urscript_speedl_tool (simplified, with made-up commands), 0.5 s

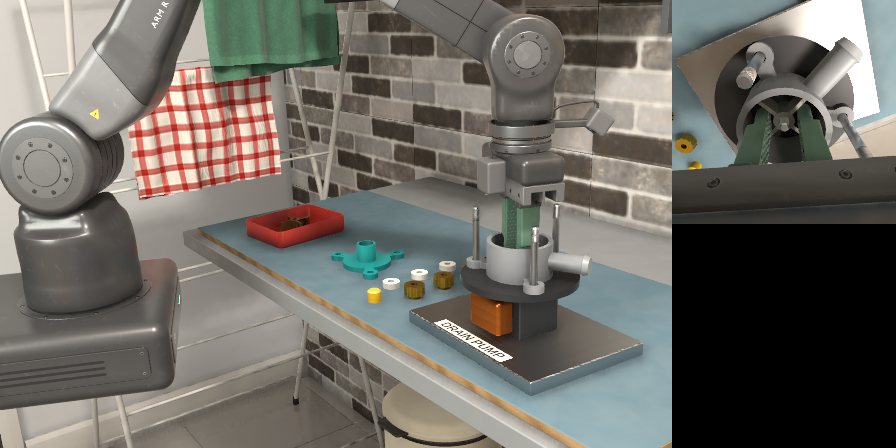R 191 293 805, 0 100 0, 21 0 -98, 23. Camera 408, -2 29 96, 100 6 0

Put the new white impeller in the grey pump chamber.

speedl(in_tool([0.000, 0.001, -0.021, 0.00, 0.00, 0.02]), a=5)
rq_move(178)
